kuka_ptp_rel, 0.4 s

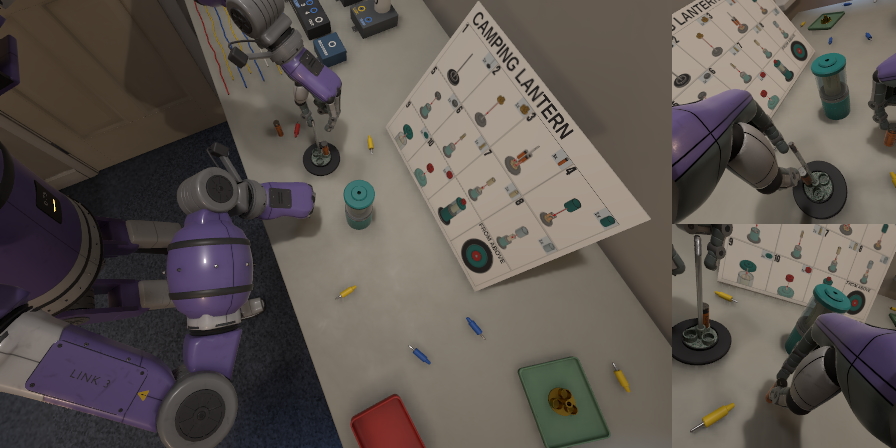R joints 61 44 -64 129 17 -91 92, 439 -109 60, 8 19 -98, 94 -33 1, 2, tips 16 34 124, 16 58 125, 7 45 63, -10 43 55. L joints 122 31 -119 94 97 -28 21, 534 11 123, -14 -15 -98, -74 68 0, 11, tips 15 -29 124, 15 -66 125, 6 -44 74, -10 -40 66. Torso joints 468. Base. Camera 457 -393 681, 5 32 -94, 93 -37 -8

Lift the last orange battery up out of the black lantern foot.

R: GRIP(0.0)
L: PTP_REL {A1 -11.35, A2 -2.07, A3 11.71, A4 -11.89, A5 14.46, A6 -10.17, A7 -32.50}
